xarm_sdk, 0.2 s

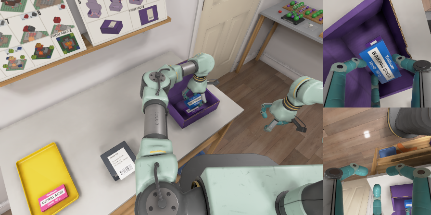R 399 -270 953, 9 1 -100, 18 98 2, 44, tips 0 -30 132, 26 15 133, -26 15 132. L 593 19 885, -1 0 -100, -85 -52 1, 56, tips 0 45 146, 24 -21 143, -24 -21 144. Base. Camera -3 224 1624, 59 -4 -80, -3 -100 2
right.set_servo_cartesian([398.8, -269.9, 952.8, 178.8, 4.9, 169.8])
right.set_gripper_position(263)
right.move_thumb(0.0, -29.9, 132.4)
right.move_index(26.1, 15.1, 133.0)
right.move_middle(-25.9, 15.1, 132.4)
left.set_servo_cartesian([593.4, 18.9, 885.3, 179.5, 0.2, -58.4])
left.set_gripper_position(334)
left.move_thumb(0.0, 44.7, 145.5)
left.move_index(23.5, -20.7, 143.3)
left.move_middle(-23.8, -20.8, 143.9)
base.move(0.0, 0.0, 0.0)

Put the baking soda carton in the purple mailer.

right.set_servo_cartesian([398.7, -268.8, 953.1, 178.8, 4.9, 169.9])
right.set_gripper_position(264)
right.move_thumb(0.0, -29.8, 132.4)
right.move_index(26.9, 15.1, 132.4)
right.move_middle(-26.6, 14.7, 132.4)
left.set_servo_cartesian([594.1, 20.0, 843.7, 179.8, -0.2, -58.5])
left.set_gripper_position(241)
left.move_thumb(0.0, 28.5, 142.0)
left.move_index(20.1, -11.5, 141.2)
left.move_middle(-19.9, -11.5, 141.9)
